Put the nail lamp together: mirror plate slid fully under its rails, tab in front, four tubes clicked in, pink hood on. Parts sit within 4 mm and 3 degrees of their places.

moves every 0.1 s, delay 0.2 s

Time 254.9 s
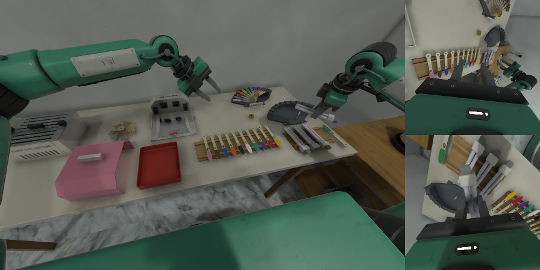C549 R608587350506598520447520417025e655555265 L508569359569571515570430515040e389532306 E488549

R458495503508469498500
R457495503508469498500
R456495502508469499500e496489512 Le502501501
R455495502507469501500e496487512
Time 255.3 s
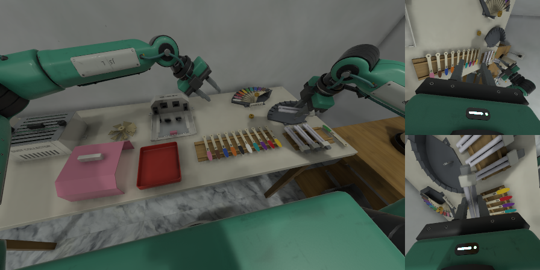C549 R591585352497595532491532406025e654552269 L509569359569571515570430515040e389532306 E488549

R456494502507469503500
R456496501506468504500
R455495500506468505500
R455494500506469507500
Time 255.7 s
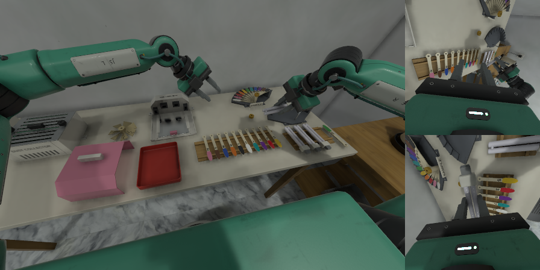C549 R572584354480591537533542415025e652548274 L509569359569571515570430515040e390532306 E488549

R455495499505469508500
R455495499504469508500e489488523
R456494499504469508500e486485526
R456494498504469508500
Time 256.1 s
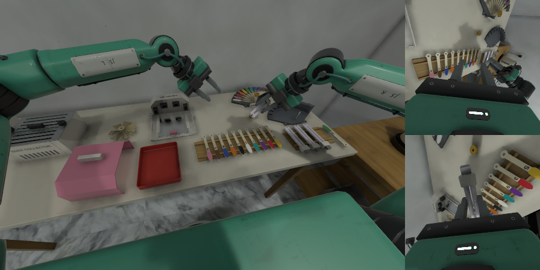C549 R553582354456585530563552443025e649544282 L509569359569571515570430515040e390532306 E488549

R457495497505469508500
R458495497505469508500
R460495497504470507500
R465495497503475506500e476497532
